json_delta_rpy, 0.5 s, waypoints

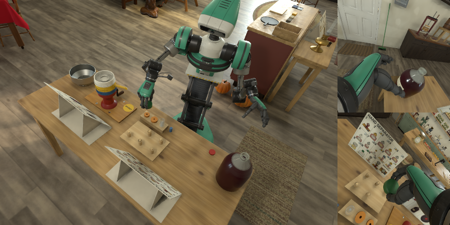R 591 -245 321, 0 1 -100, 99 -13 0, 46, tips 15 15 124, 24 75 125, 6 76 125, -10 42 56, -22 42 51. L 498 353 340, 79 -14 -59, -17 -99 0, 96, tips 15 12 123, 21 -106 124, 4 -106 125, -13 -107 122, -28 -104 102. Base. Camera 1366 54 1182, -65 -14 -74, -31 95 9

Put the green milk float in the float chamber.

{"right": {"position": {"x": 19.2, "y": -37.7, "z": 47.0}, "rotation": {"roll": 0.0, "pitch": -0.1, "yaw": -3.7}, "grip": 0.32, "thumb": {"thumb_x": 2.0, "thumb_y": 12.0, "thumb_z": -1.0}, "index": {"index_x": -1.2, "index_y": -5.5, "index_z": -0.6}, "middle": {"middle_x": -0.2, "middle_y": -6.5, "middle_z": -1.7}, "ring": {"ring_x": -0.1, "ring_y": 0.2, "ring_z": -0.3}, "little": {"little_x": 0.7, "little_y": -0.9, "little_z": 0.6}}, "left": {"position": {"x": 0.1, "y": -0.1, "z": 0.0}}, "base": {"forward": 0.1, "left": 0.0, "turn_left": 0.0}}
